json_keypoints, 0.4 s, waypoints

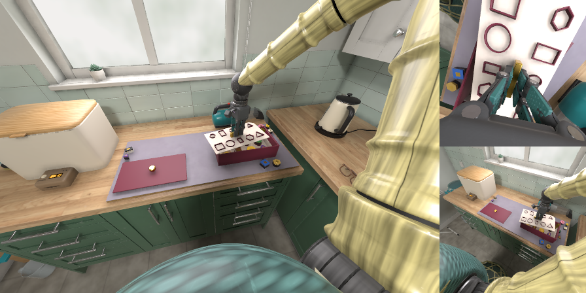R 660 -319 140, 0 0 -100, 100 7 0, 12. Base. Head -20 42. Camera 129 -30 581, 69 -26 -67, -35 -94 0
{"arm": {"points": [660.3, -319.3, 259.8, 644.4, -320.6, 139.8, 676.1, -318.2, 139.8]}, "base": [0.0, 0.0, 0.000], "head": [-0.354, 0.736]}

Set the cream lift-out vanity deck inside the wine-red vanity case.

{"arm": {"points": [644.2, -354.5, 255.8, 634.3, -352.8, 135.8, 654.1, -355.4, 135.8]}, "base": [0.0, 0.1, 0.000]}
